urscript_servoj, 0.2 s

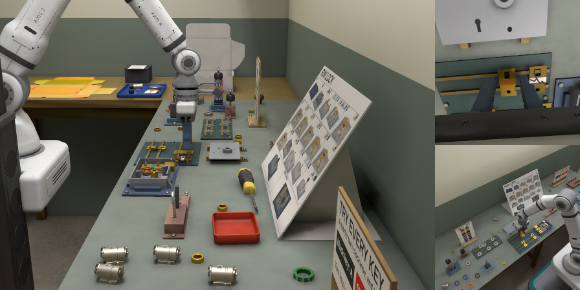R joints 79 27 118 0 35 13, 150 -449 42, 0 0 -100, -100 3 0, 36. Torso joints 438. Base. Camera -1219 -508 452, 96 -2 -29, -2 -100 0
servoj([1.3717, 0.4711, 2.0629, -0.0047, 0.6077, 0.2332])
rq_move(171)
set_torso([0.438])
set_base([0.000, 0.000, 0.0000])

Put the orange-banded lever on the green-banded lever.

servoj([1.3715, 0.5013, 2.0691, -0.0054, 0.5698, 0.2345])
